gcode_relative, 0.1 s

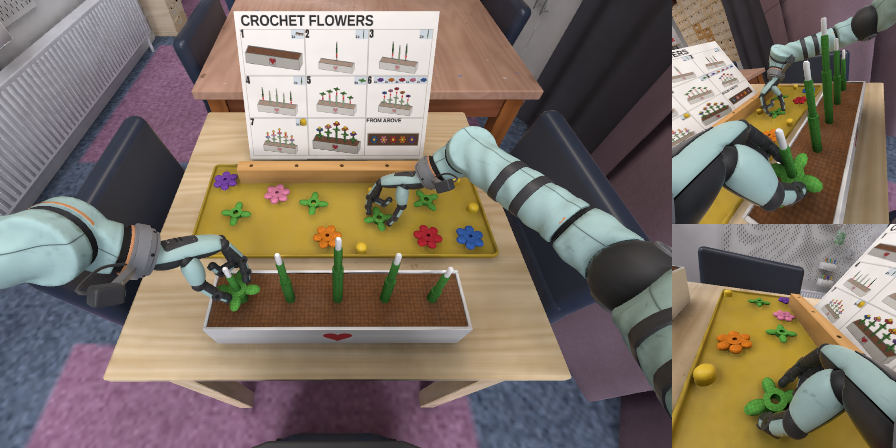R 588 -90 747, -43 31 -85, 58 81 0, 22, tips 13 15 105, 13 63 105, 5 36 62. L 388 144 844, -32 -41 -85, -78 63 -1, 12, tips 13 -23 104, 13 -57 105, 6 -36 56. Base. Head 0 40. Camera 205 1 1252, 58 0 -81, 0 -100 0

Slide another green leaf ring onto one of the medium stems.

T1 G91 G1 X0.0 Y0.0 Z0.0 A0.0 B0.0 C0.0 S12.4
T1 M100 (thumb) 0.0 -4.0 0.0
T1 M100 (index) 0.0 1.5 0.0
T2 G91 G1 X-0.1 Y-0.3 Z1.4 A0.0 B0.0 C0.0 S11.9
T2 M100 (thumb) -0.1 2.2 0.1
T2 M100 (index) -0.1 -2.0 0.0
T2 M100 (middle) 0.0 0.1 -1.0
